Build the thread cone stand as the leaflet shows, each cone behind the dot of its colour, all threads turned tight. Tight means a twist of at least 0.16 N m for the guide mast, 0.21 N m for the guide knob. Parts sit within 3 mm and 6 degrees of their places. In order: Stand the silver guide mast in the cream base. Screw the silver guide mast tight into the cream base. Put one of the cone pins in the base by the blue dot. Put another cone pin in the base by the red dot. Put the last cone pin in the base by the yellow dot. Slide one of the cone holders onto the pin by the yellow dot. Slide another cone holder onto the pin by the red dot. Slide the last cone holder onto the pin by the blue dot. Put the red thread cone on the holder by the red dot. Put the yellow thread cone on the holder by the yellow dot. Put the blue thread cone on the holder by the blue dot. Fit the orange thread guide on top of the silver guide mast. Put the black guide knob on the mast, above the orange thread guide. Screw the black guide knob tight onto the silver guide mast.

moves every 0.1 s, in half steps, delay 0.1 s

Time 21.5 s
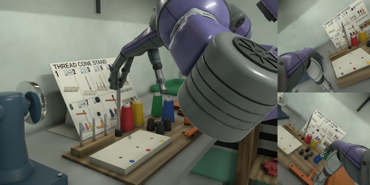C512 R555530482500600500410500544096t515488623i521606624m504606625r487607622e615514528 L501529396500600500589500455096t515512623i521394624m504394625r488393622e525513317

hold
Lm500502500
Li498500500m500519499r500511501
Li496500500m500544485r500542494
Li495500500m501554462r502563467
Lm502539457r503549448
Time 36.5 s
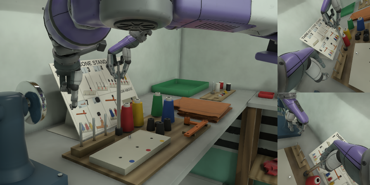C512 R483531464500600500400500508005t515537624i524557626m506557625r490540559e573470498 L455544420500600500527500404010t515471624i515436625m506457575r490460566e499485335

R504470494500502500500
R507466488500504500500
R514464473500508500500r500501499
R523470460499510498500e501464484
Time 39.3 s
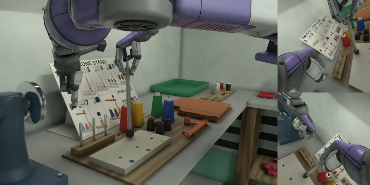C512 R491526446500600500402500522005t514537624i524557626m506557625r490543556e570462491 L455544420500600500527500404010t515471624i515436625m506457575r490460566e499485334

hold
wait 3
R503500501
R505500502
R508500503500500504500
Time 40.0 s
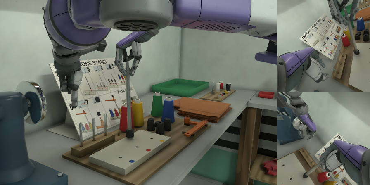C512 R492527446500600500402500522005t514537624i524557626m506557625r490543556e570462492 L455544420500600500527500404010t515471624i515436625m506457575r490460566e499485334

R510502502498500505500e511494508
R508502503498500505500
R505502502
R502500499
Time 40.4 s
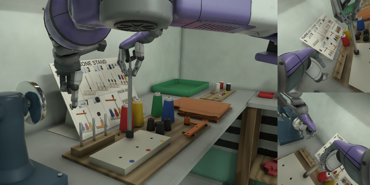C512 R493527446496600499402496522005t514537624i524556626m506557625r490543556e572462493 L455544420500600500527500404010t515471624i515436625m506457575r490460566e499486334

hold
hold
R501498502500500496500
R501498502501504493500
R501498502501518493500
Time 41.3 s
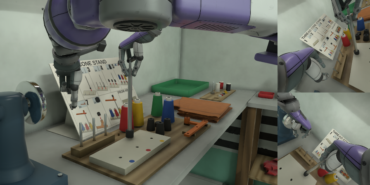C512 R493527446500600500415500553005t514537624i524557626m506557625r490543556e566459483 L455544420500600500527500404010t515471624i515436625m506457575r490460566e499485334

R501498497501606502500e441548433
R499498498501608502500e438586441
R499498498500604500500t503513496i498492497e446586440
R501498497502584499500
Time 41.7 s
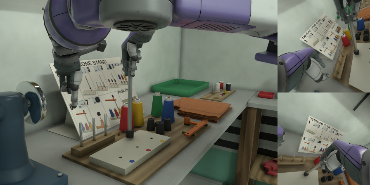C512 R493527446500600499473501596005t513537624i524556626m506558626r490543556e554472471 L455545420500600500527500404010t515471624i515436625m506457575r490460566e499486334

R503500496502558499500t503510497i499494497m500494497
R504500498502534499500t501503499i500498499m500498499
R502498499500514500500t499499500i499500500m500501500
R502498499500486500500t499498500i499501500m500501500
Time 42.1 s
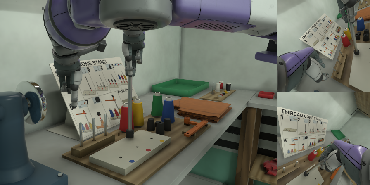C512 R493527446500600500509500600006t514537624i525557626m506558626r490543556e551475464 L455545420500600500527500404010t515471624i515436625m506457575r490460566e499485335

R502500499500460500500t499498500i499501500m500502500
R503500501500426500500t500497500i500501500m500502500
R504500503500402500500t500495500i500504500m500505500r500499502e538478582
R504500503500390500500t501496500i499504499r500499505
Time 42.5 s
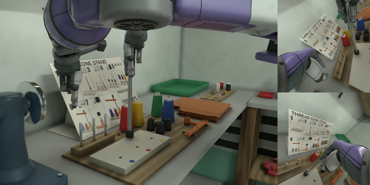C512 R493527446500600500474500597012t513534624i524561626m506561626r490543556e556472475 L455544420500600500527500404010t515471624i515436625m506457575r490460566e499485334

R504500503499388498500m500502499r500499505e556486593
R502500504499386498500t502499500r500499506
R500500504499390498500i501500500m500499500r500499505
R500500504497386499500i500499500r500499504e558524578
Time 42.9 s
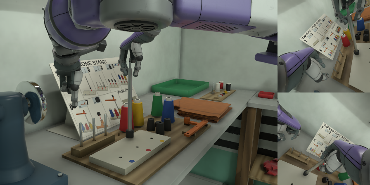C512 R494527446501600501413500549018t515531624i523564625m506564625r490541563e567472492 L455544420500600500527500404010t515471624i515436625m506457575r490460566e499486334

R500502504497388499500i500499500
R498500505498394501500 L500500500
R495502504498402501500
R495500503497406499500
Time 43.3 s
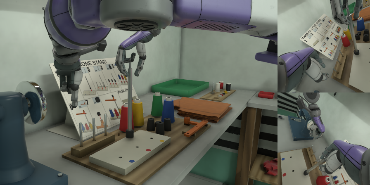C512 R494527447500600501403500475017t515531624i524563625m506563625r490540566e575479502 L455544420500600500527500404010t515471624i515436625m506457575r490460566e499485334

R496500502499406498500
R496500502500404500500
R496502502500396500500
R496502502500396500500t500503500i500497500m500496500
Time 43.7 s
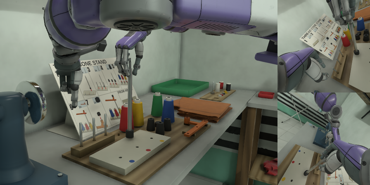C512 R493527447500600500439500421017t515531624i524563625m506563625r490540566e570489498 L455544420500600500527500404010t515471624i515436625m506457575r490460566e499485334

R497500499500416500500t500504500i500496500m500495500
R499500498500438500500i500496500m500495500
R500500500500468500500t500504500i500495500m500495500
R500500500500490500500i500501500m500494500
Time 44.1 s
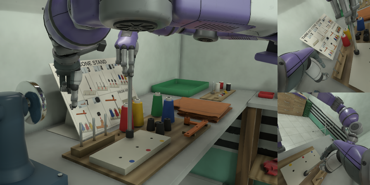C512 R493527447500600500488500401010t515534624i524560626m506558626r490540566e561491488 L455544420500600500527500404010t515471624i515436625m506457575r490460566e499485334

R501500502502520499500t500499500i500499499m500499499
R501502502502548499500t500504499i499496499m500497498e532494542
R504502503503580501500t501510497i499494499m500496497r500500497
R504500503501600502500t501514496i499493498m500493497
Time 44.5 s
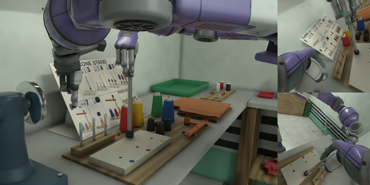C512 R493527447501600500469501405007t515536624i524559625m506556625r490540566e567489495 L455544420500600500527500404010t515471624i515436625m506457575r490460566e499486334

R504500500499606503500t502512496r500500497
R504500500499600503500t503512496i498491497m500491496r500500497
R504500498499598503500 L500500500
R504500498498594501500m499491496r500500497e501472497
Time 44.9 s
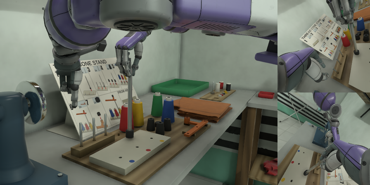C512 R493527447500600501415501448005t514538624i524558625m507557625r490540561e575482503 L455544420500600500527500404010t515471624i515436625m506457575r490460566e499485334

R504500498500600500500r500501497
R503500496500608500500
R503500496501614502500
R500500496501614502500m500493497r500501498e443474430
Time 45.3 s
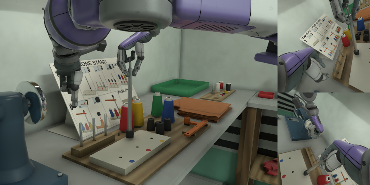C512 R494527447501600500401501516004t514538624i524558626m506555625r490541558e569478496 L455544420500600500527500404010t515471624i515436625m506457575r490460566e499486334

R500500496501616502500e439470416
R500498496503614501500
R500498496503614501500e442496404
R498498496503612501500
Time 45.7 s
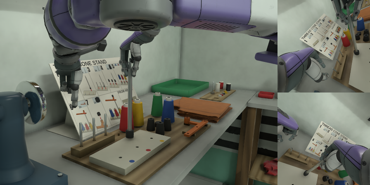C512 R494527446501600499443501582004t515538624i524558626m506555625r490542556e558474479 L455544420500600500527500404010t515471624i515436625m506457575r490460566e499485335

R498498496503602501500
R498498496501576502500e471512432
R499498498501550502500t502506498i499495498m500497498
R499498498501528502500t500499500i500499500m500499500
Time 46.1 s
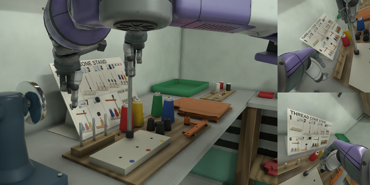C512 R493527446500600500503500600004t514537624i524558626m506555625r490542556e551477465 L455544420500600500527500404010t515471624i515436625m506457575r490460566e499485334

R499498498500500500500i500501500m500501500
R501500497500474500500t500499500i500502500m500501500
R503500501500444500500t500498500i499502499m500502499e518480547
R501500502500414500500t500497500i499502500m500502500
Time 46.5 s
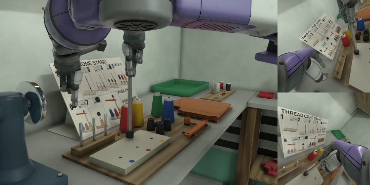C512 R493527445500600500497500600008t514536624i525561626m506557626r490542556e553476469 L455544420500600500527500404010t515471624i515436625m506457575r490460566e499485334

R502500504500396500500t500496500i499503500m500508500r500499504
R502500504499390498500t501496500m500508500r500499505e552488593
R502500504499386498500i500501500r500499505
R502500504500388500500m501501500r500499505
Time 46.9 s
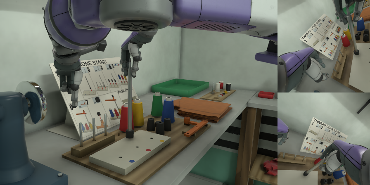C512 R494527446500600500432500573018t515531624i524564626m506564625r490541560e562473486 L455544420500600500527500404010t515471624i515436625m506457575r490460566e499486334

R502500504500386500500m501498500r500499505e563518583
R500500504499388498500i500499500m500498500
R498500505497390499500
R495504504497394499500
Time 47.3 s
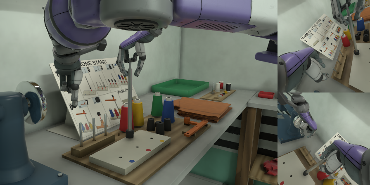C512 R494527446500600501401500512018t515531624i524564626m507564625r490540565e571476498 L455544420500600500527500404010t515471624i515436625m506457575r490460566e499485334

R495500504497400499500
R496500502499404498500
R496500502499402498500
R496502502500394500500
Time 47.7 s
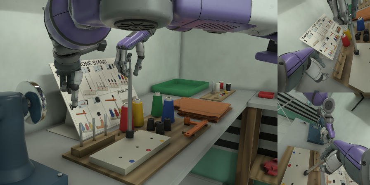C512 R493527447500600501422501437018t515531624i524563626m506563625r490540566e573487501 L455544420500600500527500404010t515471624i515436625m506457575r490460566e499485334

R496500502500392500500t500501501i500497500m500498500
R497500499498408501500t500503501i500494500m500495500e444510440
R498500496498430501500t500504500i500493499m500495500
R500500500500462500500t500506500i500493500m500495500
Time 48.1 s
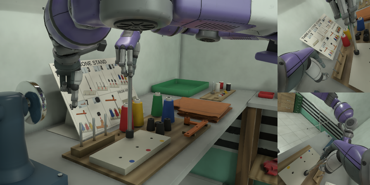C512 R493527447500600499478499402013t515532625i524560626m506560625r490540566e563491491 L455545420500600500527500404010t515471624i515436625m506457575r490460566e499486334

Rt500506500i500499500m500495500
R499500503502498499500t500500499m500497500
Rt500505498i499495498m500497498
Rt501509497i498491497m500495497r500500497
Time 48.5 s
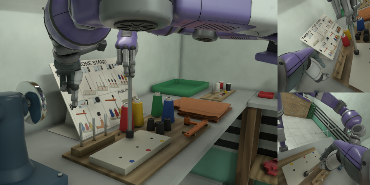C512 R493527447500600499489500401008t515535625i524558626m506558626r490540566e561490488 L455544420500600500527500404010t515471624i515436625m506457575r490460566e499485334

R501500502501502502500t501510497
R499500503501518502500i498493498r500500497
R500500504500540500500t501510497r500500497
R500502504500570500500t501511496i498492497m500494497e544494554
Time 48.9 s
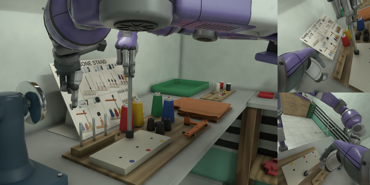C512 R493527447500600500485500401006t515536624i524557626m506557625r490540563e562490490 L455544420500600500527500404010t515471624i515436625m506457575r490460566e499485334

R502502504501596502500t502512496i498491497m499493497r500500497
R504500503501604502500t502512496r500501497
R504500503499602503500m499492496e542448535
R503502501498600501500i497490496r500501498
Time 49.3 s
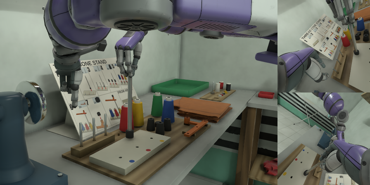C512 R493527447500600501427501432004t514538624i525557626m506557625r490541559e574484502 L455544420500600500527500404010t515471624i515436625m506457575r490460566e499485334

R503502501498598501500m500493497r500501498e504470500
R502500499500600500500
R502500499501604502500
R502500499501612502500t503511496i498491497r500501499
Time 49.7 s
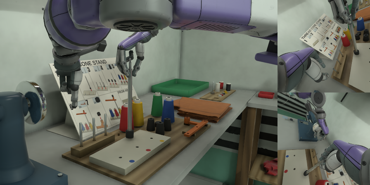C512 R494527447501600500400501493004t514538624i525557626m505556625r490542556e572478499 L455544420500600500527500404010t515471624i515436625m506457575r490460566e499486334

R502500499501614502500
R499500498501612502500e440476422
R499500498501612502500i497490496m500495497e441478411
R499500498501612502500t502513496i497491497m500494498
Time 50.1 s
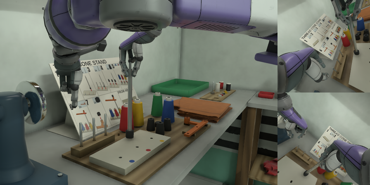C512 R493527446500600500425500566004t515537624i525556626m505555625r490543556e561474485 L455544420500600500527500404010t515471624i515436625m506457575r490460566e499485335

R499500498500610500500e448504407
R498500496502602499500
R499500498502580499500
R501500497500554500500t502508497i498495498m500497498
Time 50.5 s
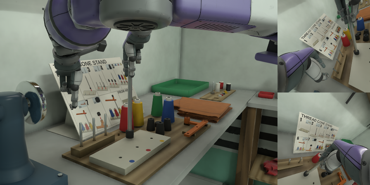C512 R493527446500600500489500599003t514537624i525556626m505556625r490543556e552476468 L455545420500600500527500404010t515471624i515436625m506457575r490460566e499485335

R500500500500530500500t500501500i500499500m500499500
R500500500500504500500t500499500i500501500m500501500
R502500499500478500500t500498500i500501500m500501500
R503500501500448500500t500498500i499501500m500502500
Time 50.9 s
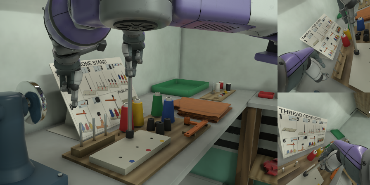C512 R493527446500600500505500600007t514536624i526558627m505557626r490543556e552477466 L455544420500600500527500404010t515471624i515436625m506457575r490460566e499485334

R501500502500418500500t500497500i499502500m500503500e530478570
R502500504500398500500t501495500i500506499m500506500r500499503
R502500504500388500500i499506498m501506499r500498506e552482593
R504500503499388498500i499503499m501503499r500497506
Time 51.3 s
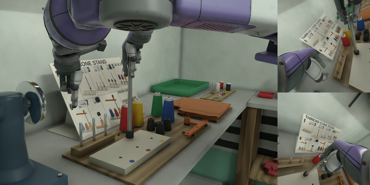C512 R493528446500600501448499585015t514532624i525562626m505562626r490542557e559473482 L455544420500600500527500404010t515471624i515436625m506457575r490460566e499485334

R502500504499388498500i499500500m501501500r500499506
R500500504499388498500r500500504e559518580
R500502504497388499500r500500503
R499500503497390499500
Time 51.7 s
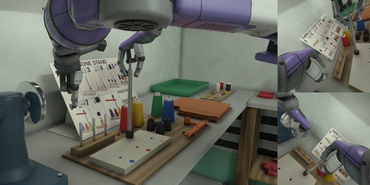C512 R494528447500600501403500523019t515530624i524564625m507564625r490540565e571476498 L455545420500600500527500404010t515471624i515436625m506457575r490460566e499486334

R497500504497396499500r500500501e531532536
R495500504497400499500
R495500504497402499500
R495500503499402498500
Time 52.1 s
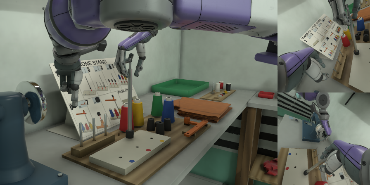C512 R494527447500600501412501452018t515530624i524564625m507564625r490540566e574484503 L455544420500600500527500404010t515471624i515436625m506457575r490460566e499486334

R496500502500396500500
R496500500500392500500i500499500m500499500
R497500499498404501500t500504500i500495500m500495500
R496500497500428500500e453498440
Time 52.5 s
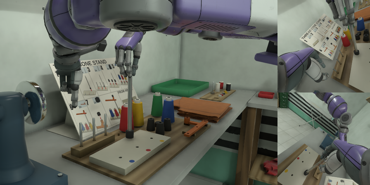C512 R493527448500600500466500406018t515530624i524563625m507563625r490540566e565491493 L455544420500600500527500404010t515471624i515436625m506457575r490460566e499486334

R500500500500456500500t500504500i500494500m500495500
R500500500502478499500t500503501i500499500m500495500
R501502502502506499500t500503501m500495500
R499500503503532501500t500505500m500500499
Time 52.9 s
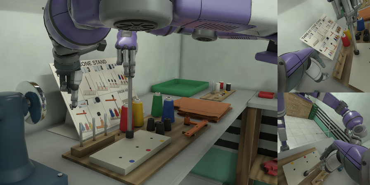C512 R493527447500600500493500400009t515535625i524559626m507557626r490540566e561490488 L455544420500600500527500404010t515471624i515436625m506457575r490460566e499485334

R502502504501564502500t500505498i499496499m499498498
R504502503501592502500t501508497i499492498m499494497r500500498e561486570
R505500502498604501500t502512495i498489497m499491497r500500497
R503500501498600501500t503512496r500500497
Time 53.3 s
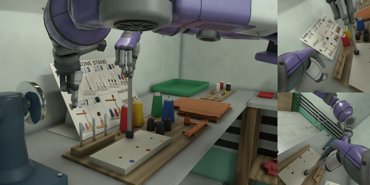C512 R493527447500600501447501415005t514538624i524559626m506557625r490540565e571488500 L455544420500600500527500404010t515471624i515436625m506457575r490460566e499486334

R503500501499598503500r500500497
R504500498501596502500m500494497r500500497
R504500498501596502500r500500497e500472496
R502500499501602502500r500501497
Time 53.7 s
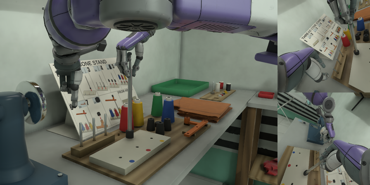C512 R493528447500600501406501467004t514538624i524558626m506555625r490540561e574480502 L455544420500600500527500404010t515471624i515436625m506457575r490460566e499485334

R501500497499610503500
R501500497501614502500i497490496r500501498e452468443
R501500497501616502500
R498500496501614502500t503512496m500495498r500501498e441474415
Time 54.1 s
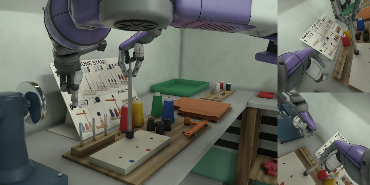C512 R494528447500600500409500541004t514538624i524558626m506555625r490541558e565475491 L455544420500600500527500404010t515471624i515436625m506457575r490460566e499485335

R498498496501612502500
R498498496500612500500e446496404 Le500496500
R498500496500612500500
R498498496502590499500
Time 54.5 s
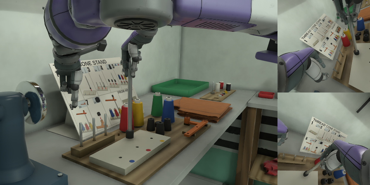C512 R493528446500600500466500594004t514537624i524558626m506555625r490542556e555475473 L455545420500600500527500404010t515471624i515436625m506457575r490460566e499485335

R499498498500564500500t503510496i499492497m500497498r500501500
R499498498501538502500t501504499i499497499m500499499
Rt500499500i499500500m500501500r500499500
R500498500500488500500t500499500i499501500r500499500
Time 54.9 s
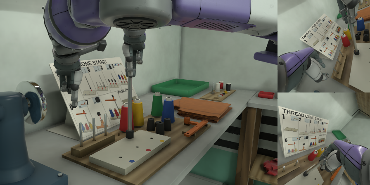C512 R493528446500600501507499600005t514537624i524559626m506556625r490543556e551477465 L455544420500600500527500404010t515471624i515436625m506457575r490460566e499485335

R501500502500462500500t500498500i500501500m500501500e514482533
R501500502499430498500t500498500i500502500m500502500
R501500502499404498500t500495500i500504499m500506500r500500501
R502500504499390498500t501496500m500507500r500499505
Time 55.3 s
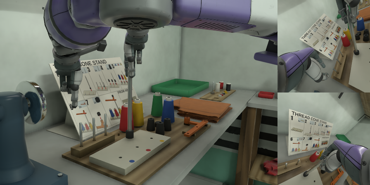C512 R493528446500600501474500597010t513534624i524562626m506558625r490542556e556474475 L455544420500600500527500404010t515471624i515436625m506457575r490460566e499485335

R504500503500386500500i500501500m500506500r500499505e554492594
R502500504500388500500m500502500r500499506
R502500504499388498500t501499500r500499505e561510584
R500502504499390498500
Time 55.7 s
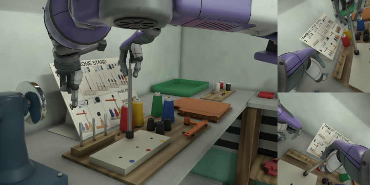C512 R494528446500600501412499548018t514531624i524563626m506564625r490541563e567474493 L455544420500600500527500404010t515471624i515436625m506457575r490460566e499485335

R500502504497388499500r500500502e552526561
R498500505497396499500
R497500504497402499500r500500501
R496500502497404499500
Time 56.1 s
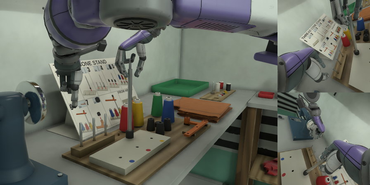C512 R494528447500600501403500475018t515530624i524563626m506564625r490540566e575480502 L455544420500600500527500404010t515471624i515436625m506457575r490460566e499485335

R496502502499406498500
R495502503500404500500
R496502502500396500500
R496500500500396500500t500502500i500495499m501497500
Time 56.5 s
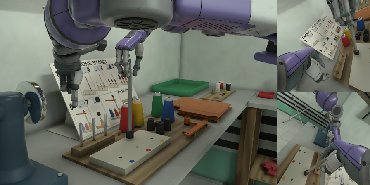C512 R493528448500600500439500421018t515530624i524563626m506564625r490540566e570489499 L455544420500600500527500404010t515471624i515436625m506457575r490460566e499485335

R497500499500412500500t500504500i500493499m501495500e444506436
R499500498500440500500i500499500m500495500
R501498502500468500500t500504500m500495500
Rt500503500m500495500
